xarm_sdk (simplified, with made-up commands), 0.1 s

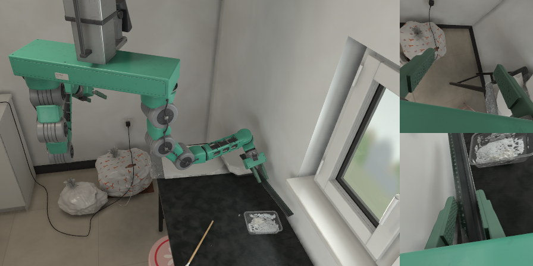R 177 -739 122, -57 -53 -62, -53 82 -21, 33. L 452 264 283, 66 -34 -67, -7 -92 39, 104. Base. Camera -1040 -525 1264, 80 9 -59, 17 -98 8
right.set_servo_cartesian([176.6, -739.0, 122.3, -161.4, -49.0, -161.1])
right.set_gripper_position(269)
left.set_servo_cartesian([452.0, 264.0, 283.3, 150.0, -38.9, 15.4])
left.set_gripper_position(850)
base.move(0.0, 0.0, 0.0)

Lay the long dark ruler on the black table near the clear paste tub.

right.set_servo_cartesian([149.7, -773.0, 111.7, -159.3, -48.5, -164.9])
right.set_gripper_position(169)
left.set_servo_cartesian([452.0, 263.8, 283.2, 150.1, -38.9, 15.5])
base.move(-0.1, 0.0, 0.0)
